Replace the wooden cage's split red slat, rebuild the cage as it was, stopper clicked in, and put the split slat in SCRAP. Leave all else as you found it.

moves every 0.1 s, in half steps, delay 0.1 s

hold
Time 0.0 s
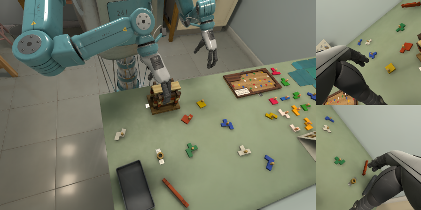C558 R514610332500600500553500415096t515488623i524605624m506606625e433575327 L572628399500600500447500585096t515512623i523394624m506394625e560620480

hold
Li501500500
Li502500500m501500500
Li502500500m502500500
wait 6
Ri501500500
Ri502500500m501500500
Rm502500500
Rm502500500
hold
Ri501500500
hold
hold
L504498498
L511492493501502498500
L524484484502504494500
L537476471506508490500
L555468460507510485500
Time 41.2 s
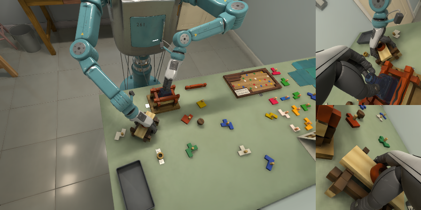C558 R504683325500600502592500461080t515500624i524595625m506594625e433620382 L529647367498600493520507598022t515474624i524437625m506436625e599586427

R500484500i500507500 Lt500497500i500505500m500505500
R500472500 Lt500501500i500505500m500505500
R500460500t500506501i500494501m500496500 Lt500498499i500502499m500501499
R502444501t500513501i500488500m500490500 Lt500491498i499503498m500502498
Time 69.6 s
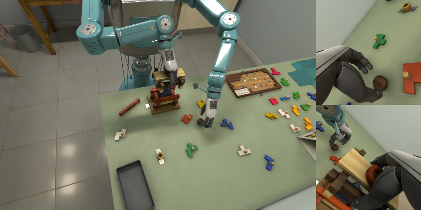C558 R528634368500600499531500405074t516505625i524595627m507593625e449597376 L580674336500600500495500600048t515485624i524421625m506421625e597598425

hold
hold
hold
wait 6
R500506497501498498500 L500508500500498500500
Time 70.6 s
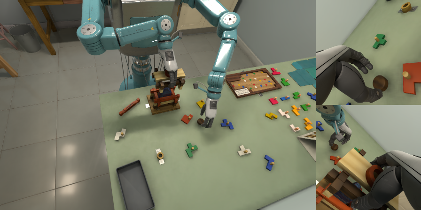C558 R528635368500600499530500405074t516505625i524595627m507593625e449597377 L580674336500600499495501600048t515485624i524421625m506421625e597598425

R498516496501496496500 L499518502
R498534496501498496500 L497528500
R500550500 L497532500t500496500i500503500m500503500e486514491
R500560500501500498500 L500526500t500494500i500505500m500505500
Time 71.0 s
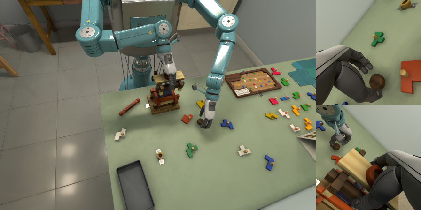C558 R528640368502600500532500405074t516505625i524595627m507593625e448599377 L580678336500600500494500600048t515485624i524421625m506421625e596600425

R500560500e492526504 L502516501i500505500m500505500
R500552500 L500508500t500496500i500505500m500505500
R500542500 Lt500496500i500505500m500505500
R500534500 L500500500i500505500m500505500
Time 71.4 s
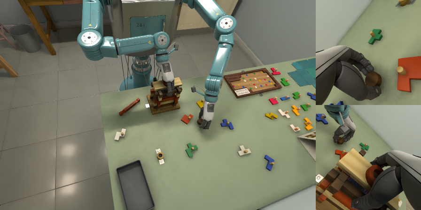C558 R528651368502600501532500405074t516505625i524595627m507593625e446605377 L580681336500600499494501600036t515479624i524428625m506428625e594602424

R500526500 Lt500496500i500505500m500505500
R500520500 Lt500496500i500505500m500505500
R500514500t500510500i500498500m500493500 Lt499500500i500501500m500501500
R500508500t500503500i500499500m500497500 Lt500494499i499503499m500502499
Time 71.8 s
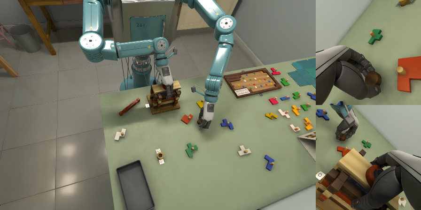C558 R528657368502600501532500405074t516505625i524595627m507593625e446609378 L580681336500600499494501600029t515477625i524432626m506432626e594602424

Rt500499500i500501500m500501500 Lt501488497i499505498m500504498
Rt500499500i500502500m500501500 Lt502483496i499507498m500507497
Rt500499500i500502500m500502500
Rt500498500i500502500m500502500 L500494500i499508498m500507498
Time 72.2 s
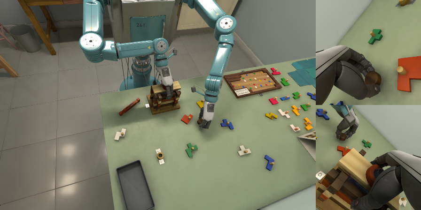C558 R528657368503600501532500405077t516503625i524596626m507595625e446609378 L580681336500600499494501600027t515475624i524433625m506433625e594602424

R500498500t500492500i500505499m500506500 L500484500
R500490500t500488499i500506499m500508500 L497470500
R500478500i500506499 L492458504
R500458500i500504499 L484444510
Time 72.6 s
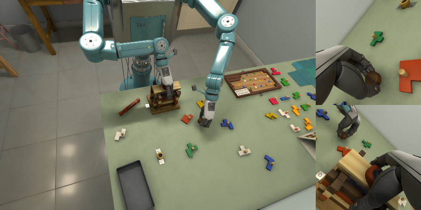C558 R528656368503600501532500405094t516494624i524603625m507602625e446609378 L579677336500600499494501600027t515475624i524433625m507433625e595600425

R498438499499498502500t499504500i500497500m500497500 L476436516
R491422498499496502500t499511500i500491500m500490500e495452490 L463432521
R483418496497494503500t500514500i500488500m500488500 L458434525
R472432492496492507500t500512500i500488500m500488500 L450438528e506450505
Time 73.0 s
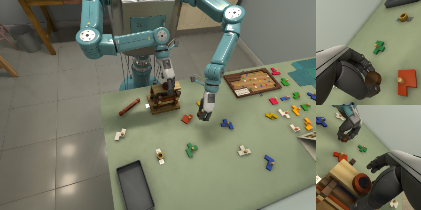C558 R527643367502600500534499406083t515499624i524597625m507597625e446603377 L573664340500600499494501600027t515475624i524433625m507433625e599591427

R464456490494488510500t500513500i500488500m500488500 L447440531
R449482486492484512500t500514500i500487500m500488500 L444444532
R438508484490482515500t500513500i500488500m500488500 L443448533503500500500
R430534480490478518500t500510500i500488500m500488500 L439450535
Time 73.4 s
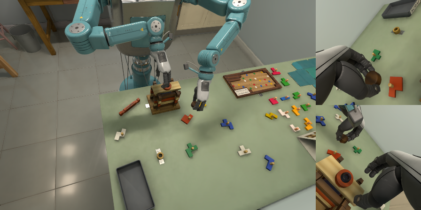C558 R518635365495600495543498410051t515515624i524581625m507582625e440596376 L563652346500600499494501600027t515475624i524433625m507433625e601582429

R426552479489476519500t500509500i500488500m500488500 L438452536
R425564481489476519500t500501500i500499500m500499500e426512510 L438456536
R429572482490478518500t501506499i500497499m499497499 L438456536
R433576483490480515500t500501500i500497500m500497500 L436460538e481466494
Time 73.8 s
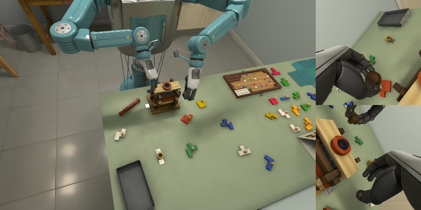C558 R502646360483597485557497418033t515523624i524572625m507572625e425598377 L550642354500600500494500600027t515475624i524433625m507433625e599575429

R438580484490480515500t500502500i500498500m500497500 L435462537e474466494
R439582485491482514500t500507499i500496500m500496499 L435466537e474468491
R444578486491484514500t500499500i501500500m500499500 L439468535
R452574488492486512500t500505499i500497499m500497499 L449482533
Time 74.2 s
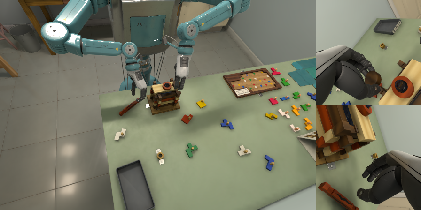C558 R489663357476594476568498427024t515528624i524568625m506568625e413603381 L536634362500600500494500600027t515475624i524433625m507433625e595568427

R465558489495488509500t500498501i500500501m500500501 L459486523500500500500
R478542495498492506500t500503500i499498500m500499500 L473496516
R488526498t500497501i500501501m500501501 L484502510
R496514499
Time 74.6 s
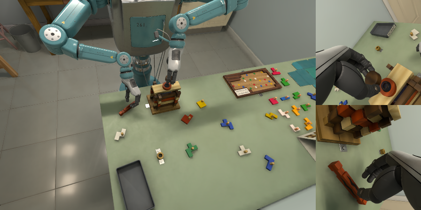C558 R482674355473592471574500432023t515529624i524566625m506567625e407608384 L529632366500600500494500600027t515475624i524433625m507433625e590566425

Ri500501500
R500500500
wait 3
R500510500 L500506500t502480495i498510498m499509497
R502520501497500500500 L500514500t504469488i497516495m499515494
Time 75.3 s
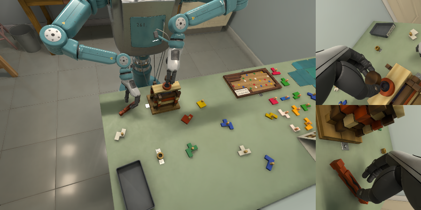C558 R482675355473592471574500432026t515526625i524567625m507567626e407609385 L528632366500600500494500600027t515475624i524433625m507433625e590566425

R502530501 L502522501t505462484i497520493m499518492
R501534498t500504500i500497500m500497500e508512499 L502528501i497521493m499519492
R500530500t500506500i500495500m500494500 L502526501502502501500
R502518501i500495500 L500522503t504463484
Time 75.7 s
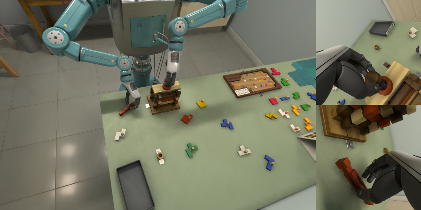C558 R482680355472591470574500432025t515527625i524567625m506567626e408611385 L529636366500600500494500600025t516473624i524433625m505433625e590568424

R500508500t500505500i500495500m500494500 L502516501
Rt500505500i500495500m500494500 L500512500
Rt500505500i500495500m500494500
Rt500500499i500494500m500499500
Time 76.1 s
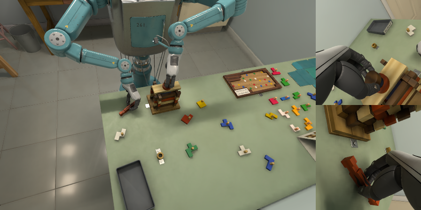C558 R482683355473591469574500432012t515533625i524560626m507560626e409612385 L529640367500600501495499600025t516473624i524433626m504434625e591571424

Rt500509497i499496499m500496498
Rt502525491i498490496m499489494
Rt505537482i497485492m498483490
Rt505539480i497482491m498481489
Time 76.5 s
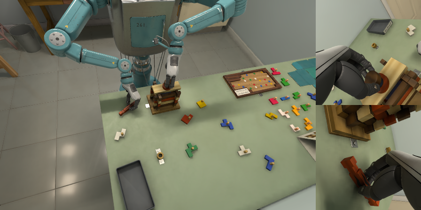C558 R482683355472591469574500432009t515534624i524558626m507558626e409612385 L529640367500600501495499600025t516473624i524433626m504434625e591571424

Ri496481491m500481489
Rm502481490
R500490500
R497478497500498500500i500479491
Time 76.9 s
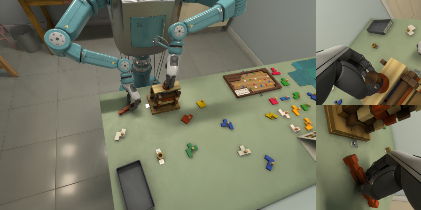C558 R482683355472591469574500432007t517536624i520559625m506557625e409612385 L529640367500600501495499600025t516473624i524433626m504434625e591571424

R489460491500496500500 Lt503463484
R480442483500492500500t501537480m501484491
R469426474500488500500
R460418466500484500500
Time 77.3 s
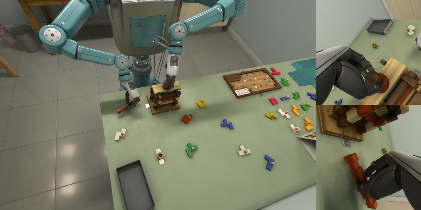C558 R480675353473591469576500434007t519535624i525558625m504556625e405608385 L529640367500600501495499600025t515473624i524433626m504434625e591571424

R453418463500482500500e441436526
R451422461500482500500t499538480i495481491
R457436464500484500500
R465452470500486500500
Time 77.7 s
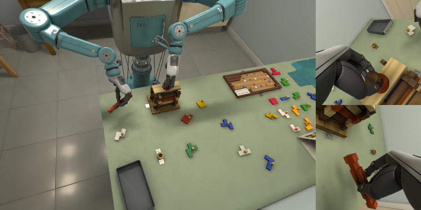C558 R471658346477591465583499444006t519535624i524559625m501555625e393596390 L529640367500600501495499600025t515473624i524433626m504434625e591571424

R476474479500490500500
R485492487500494500500t498537480i499478490m504483490
R492500494
hold
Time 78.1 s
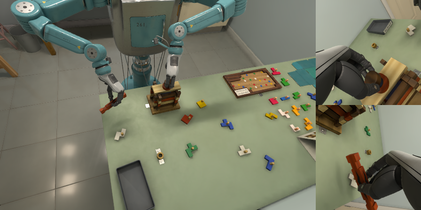C558 R466652341480591464587499451006t518536624i520560625m502555625e388592394 L529640367500600501495499600025t515473624i524433626m504434625e591571424

Rt498537481m502483491
Lt502463484i497522493
Rt497537480m501484491
L500502500
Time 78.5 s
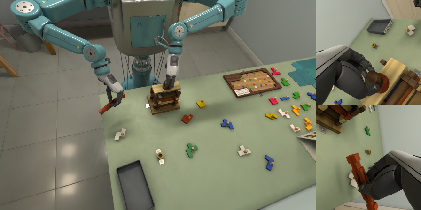C558 R465652340480591464587499451007t516536624i519559625m505556625e387592395 L529640367500600501495499600025t515473624i524433626m504434625e591571424

L500508500
L500512500
Rt506535482i501482492 L500514500
Rt515533484i501486494m495478489 L500516500e497502497
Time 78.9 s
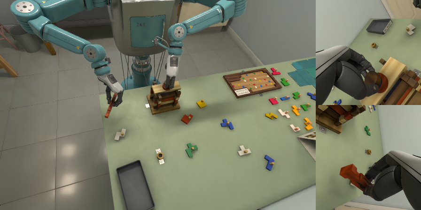C558 R465652341480591464587499451003t502539622i520554624m509560626e387592395 L529641367500600501495499600025t513473624i524433626m504433625e590571423

Rt522527488i500493497m494476487 L502520501
Rt523526489i498494498m493476487 L500526500
L502532501t506463484i497521492
Ri497492496m494474486 L500534503
